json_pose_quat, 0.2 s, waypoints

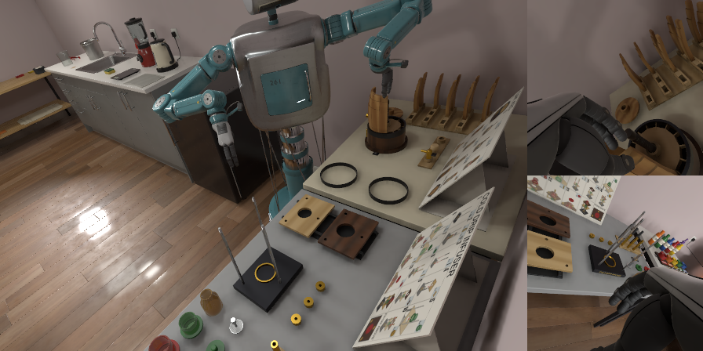R 412 -271 962, 0 0 -100, 100 0 0, 59, tips 15 10 124, 24 84 125, 6 84 125. L 312 345 1024, 0 -1 -100, 85 -53 1, 18, tips 15 -30 125, 24 -63 125, 6 -63 125. Base. Camera 1385 -138 1575, -80 -3 -60, 11 97 -21
{"right": {"position": [0.412, -0.271, 0.962], "rotation": [0.000, -0.707, -0.707, 0.000], "gripper": 0.059, "thumb": [0.015, 0.010, 0.124], "index": [0.024, 0.084, 0.125], "middle": [0.006, 0.084, 0.125]}, "left": {"position": [0.312, 0.345, 1.024], "rotation": [0.007, 0.876, 0.483, -0.002], "gripper": 0.018, "thumb": [0.015, -0.030, 0.125], "index": [0.024, -0.063, 0.125], "middle": [0.006, -0.063, 0.125]}, "base": [0.000, 0.000, 0.000]}

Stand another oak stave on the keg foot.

{"right": {"gripper": 0.060, "thumb": [0.015, 0.009, 0.124], "index": [0.024, 0.085, 0.125]}, "left": {"position": [0.313, 0.390, 1.047], "rotation": [0.009, 0.743, 0.670, 0.000], "gripper": 0.019, "thumb": [0.016, -0.029, 0.124], "index": [0.024, -0.063, 0.126], "middle": [0.006, -0.064, 0.125]}}
